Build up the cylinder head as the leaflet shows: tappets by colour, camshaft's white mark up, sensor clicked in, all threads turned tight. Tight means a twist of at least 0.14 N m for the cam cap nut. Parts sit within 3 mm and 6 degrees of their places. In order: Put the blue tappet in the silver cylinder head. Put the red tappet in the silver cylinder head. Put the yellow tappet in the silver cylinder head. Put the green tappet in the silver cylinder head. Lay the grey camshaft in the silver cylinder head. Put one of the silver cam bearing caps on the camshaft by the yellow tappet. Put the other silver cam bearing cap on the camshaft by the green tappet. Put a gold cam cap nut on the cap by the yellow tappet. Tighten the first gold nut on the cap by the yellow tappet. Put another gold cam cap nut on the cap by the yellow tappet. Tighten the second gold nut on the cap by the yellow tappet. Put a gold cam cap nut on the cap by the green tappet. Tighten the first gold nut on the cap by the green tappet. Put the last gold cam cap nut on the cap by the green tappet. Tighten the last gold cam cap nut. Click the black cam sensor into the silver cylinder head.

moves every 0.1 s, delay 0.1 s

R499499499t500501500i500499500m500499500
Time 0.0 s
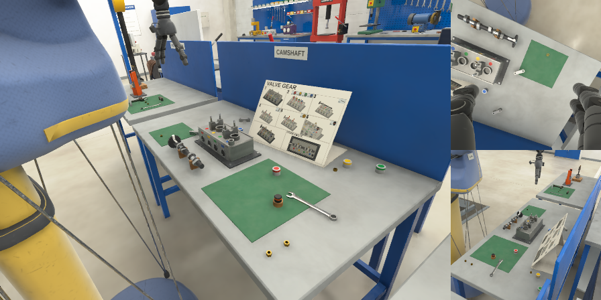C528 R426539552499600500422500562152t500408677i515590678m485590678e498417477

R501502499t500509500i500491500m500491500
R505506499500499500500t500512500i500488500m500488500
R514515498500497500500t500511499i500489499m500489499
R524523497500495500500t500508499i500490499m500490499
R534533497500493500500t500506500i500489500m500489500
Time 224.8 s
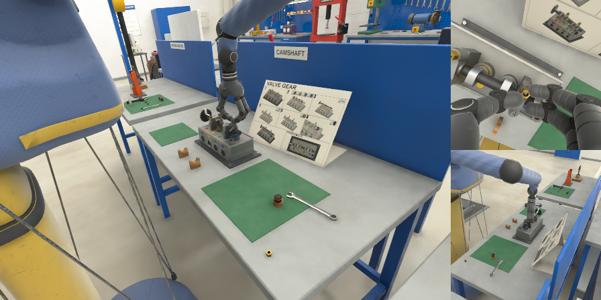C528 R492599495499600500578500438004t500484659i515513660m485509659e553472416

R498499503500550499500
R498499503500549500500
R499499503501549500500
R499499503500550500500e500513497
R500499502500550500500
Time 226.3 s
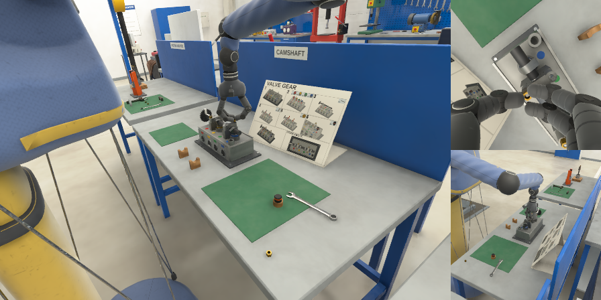C528 R494599497500600500404500528001t500486658i515511660m485509659e553487412

R501499501500546500500e500507497
R501499501500546500500t500502499m500499499e501493500
R501499501500545499500e501491501
R501499500500545499500
R502499500500545500500t500503499e502508493
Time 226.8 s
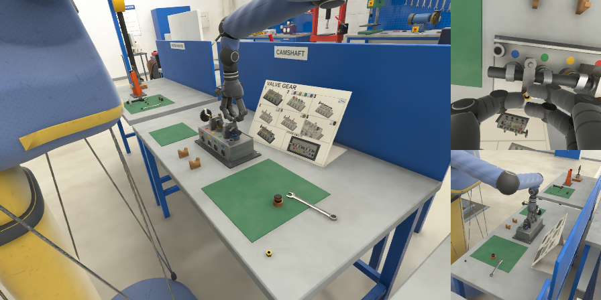C528 R494599496500600500457500590001t500486658i515511660m485509659e553487412

R502499499501545500500e502501495
R502499499501545500500e502490499
R501499499500547500500t500501500i500499499m500502501
R501499498500548500500t500498500i500503499m500505501e500506497
R501500498500535500500t500496500i500505499m500507501
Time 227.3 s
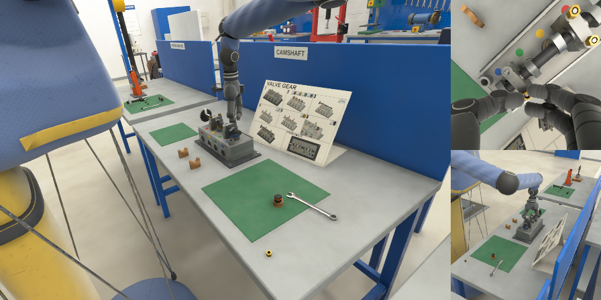C528 R494599496500600500531500595001t500486658i515511660m485509659e554487411

R501500498500516500500i500505500
Rt500497500i500504500
Rt500499500i500502500
Ri500500501
Ri500499500
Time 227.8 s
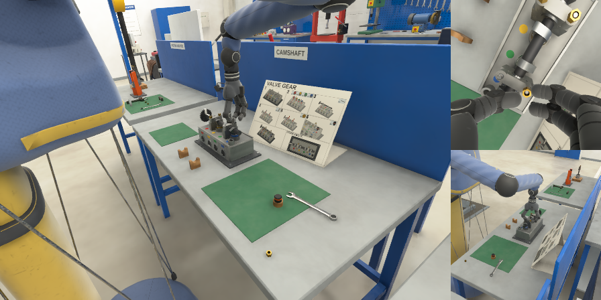C528 R495599495499600500552500586011t500482658i515517660m485516660e554488410

R499499501500494499500
R500499502500477499500
R501499503500461500500e500491503
R501499503499452500500
R500499503499451500500
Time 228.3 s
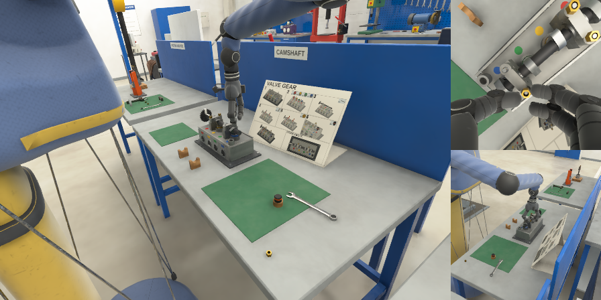C528 R496599496500600500505500600011t500482658i515516660m485516660e554485411

R498499503500451500500e499487506
R497499503500451500500
R497498503500451500500
R496499502500450500500
R497498502500451500500e499487505
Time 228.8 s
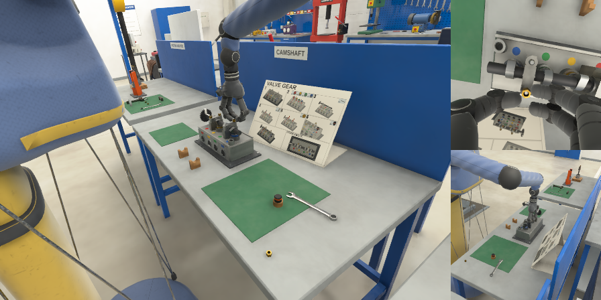C528 R495600498500600500431500572011t500482658i515516660m485516660e553480414

R496499501500451500500
R495499501500449500500
R495499501500448500500e497484508
R495498500500449500500
R495498499500449500500
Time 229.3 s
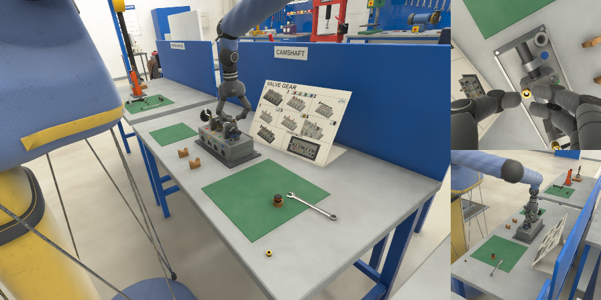C528 R493600498500600500401500488011t500482658i515516660m485516660e552472418

R496499498500448499500
R496499498500449499500
R497499497499448500500e497484506
R497498497499448500500
R498498497500448500500e497483504
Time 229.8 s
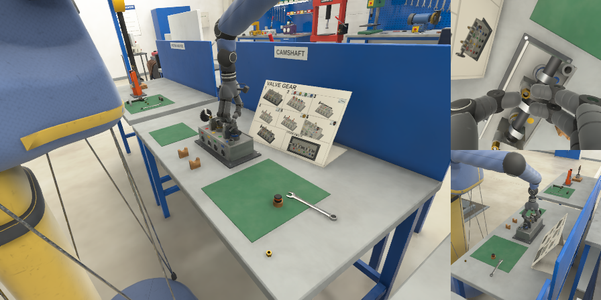C528 R492600497500600500462500408011t500482658i515516660m485516660e550462422

R498499497500450500500
R499498496500451500500e496484505
R499498496500450500500e496482505
R500499497500450500500
R500500498499451500500
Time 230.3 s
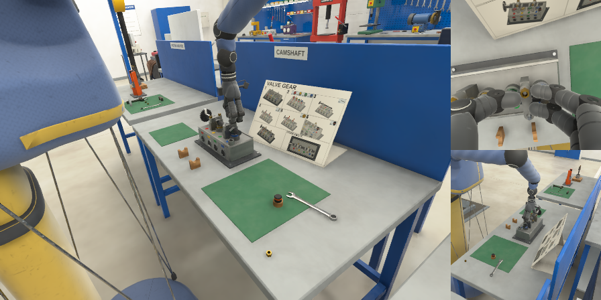C528 R492599495500600500542500409011t500482658i515516660m485516660e548454424

R502498498499451500500
R502498498500451500500i500495500m500495500e495482504
R501498498500450500500
R502498499500450500500i500495500m500495500
R502499500500451500500i500495500m500495500
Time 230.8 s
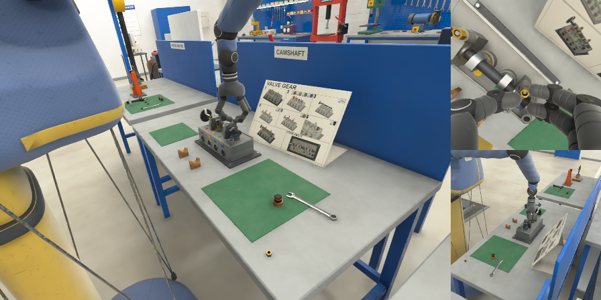C528 R493599494500600500598500478007t500482658i515513660m485512660e545445428

R502499501500451500500i500499500m500498500e491483509
R500499500499465500500t500503499i500498499m500499499
R498499500500502500500t500506497i500496497m500498498
R496499499500535500500t500506497i500495497
R495499500500549500500i500493496m500498498
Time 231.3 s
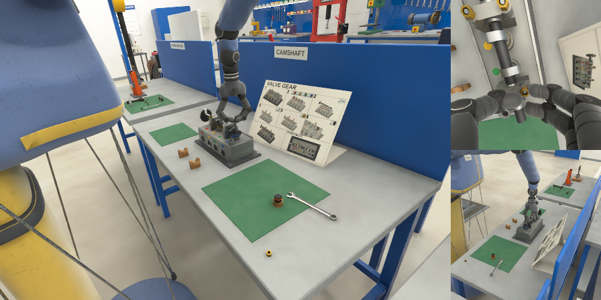C528 R494599494500600500598500519004t500483658i515513661m485508659e542439430

R495499501500551500500t500506497m500498499e508520493
R496499502500550500500t500507497i500491496m500497499e508518492
R496499503500551500500e507520493
R497499503500550499500
R498500503500550499500
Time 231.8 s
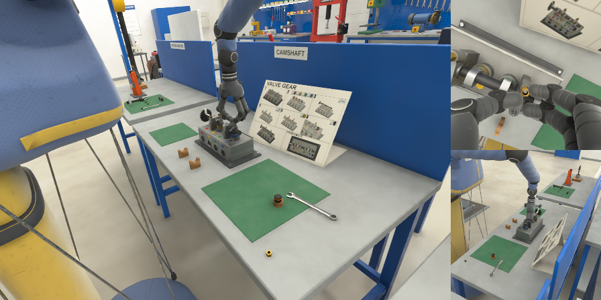C528 R492599495499600500575500434002t500484659i515513661m485505657e546448426

R498500504501550500500
R499500504501550500500e506519492
R500500504500550500500e504517495
R501500504500551500500e503517496
R501500504500552500500
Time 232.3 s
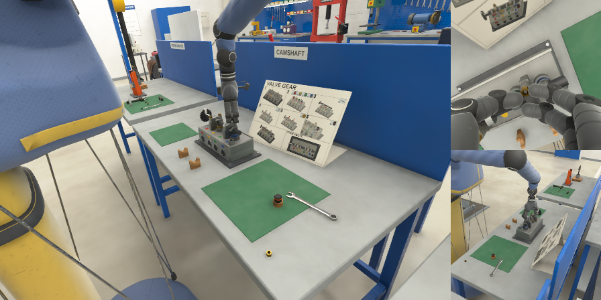C528 R491599496499600500494500400002t500484659i515513661m485504657e549458423

R502500503500552500500
R503500503500553500500
R503500502500552499500
R504500501500553499500e503516494
R504500500500552500500e503516493
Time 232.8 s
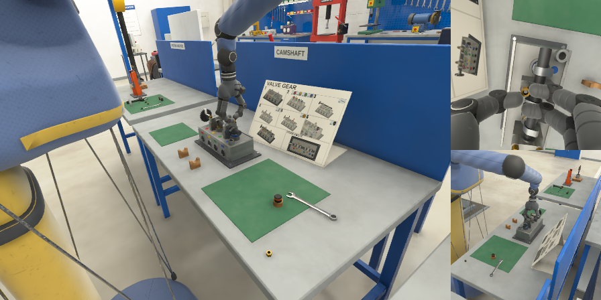C528 R492599498500600500416500446002t500484659i515513661m485504657e551467420

R504500499500552500500e504516491
R504500498500553500500e503517492
R503500498500552499500
R503500497500552499500
R502500497500551500500
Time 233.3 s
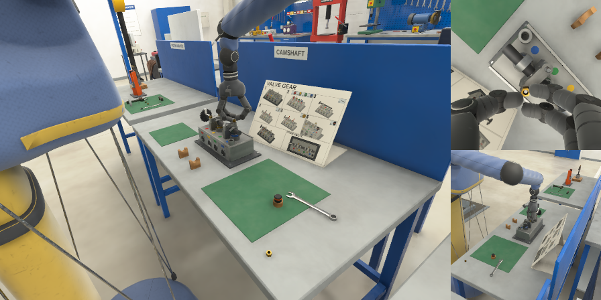C528 R494599499500600500407500537001t500485659i515514661m485504657e552475417

R502500496500550500500e503513491
R501500496500550499500
R500499496500550499500
R499499495500550500500
R499500495500550500500t500506497i500491496m500499500e502514491
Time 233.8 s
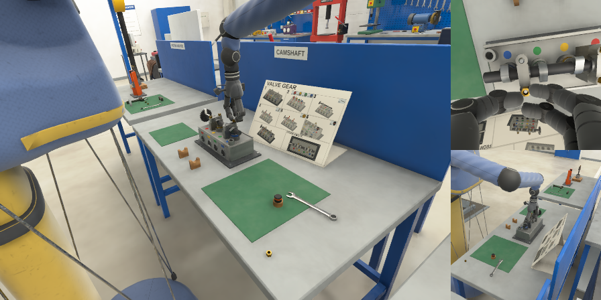C528 R496599497500600500473500596001t500485659i515514662m485504657e553482413

R498500496500550500500t500502499i500496498e501511494
R497500496500551500500t500499500i500501500m500501500
R497500497500539500500t500498500i500502500m500503500
R498499499500519499500t500496500i500504500m500504500
Rt500497500m500504500
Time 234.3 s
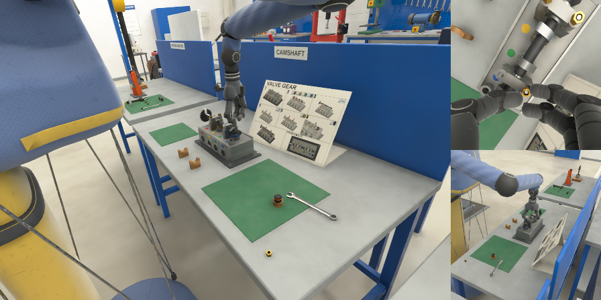C528 R495599495500600500550500586004t500483659i515515662m485505657e554488410

R498499500m500504501
Rt500501500i500500499m500507502
Ri500499499m500506502
R499499500500497500500i500499499m500505502
R499499501500480500500
